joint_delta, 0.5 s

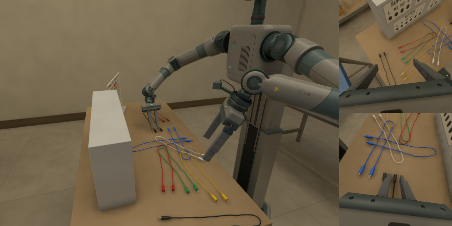R joints 49 54 -81 89 103 -49 -74, 536 -250 32, -2 58 -81, 100 3 0, 30. L joints 18 73 -17 128 72 -75 13, 512 393 277, 38 -22 -90, -48 -87 0, 128. Torso joints 907. Base. Camera 826 901 646, -30 -87 -40, -95 32 1

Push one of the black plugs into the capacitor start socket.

R490488501478501501480470 B500500500
